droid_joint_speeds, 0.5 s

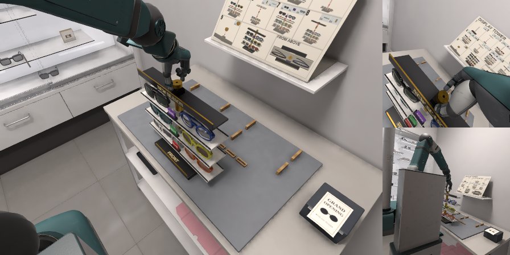R joints 71 7 116 19 9, 251 -479 345, 9 2 -100, 21 -98 0, 23, tips 15 20 124, 16 73 126, 6 43 74. Torso joints 719. Base. Camera -196 -159 712, 54 -44 -71, -66 -75 -3

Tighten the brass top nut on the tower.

[-0.13, -0.07, 0.17, -0.30, -1.71, 0.83, 0.001, 0.010, 0.000, -0.002, -0.010, 0.000, 0.000, 0.000, 0.000, 0.000, 0.000, 0.000, 0.000]
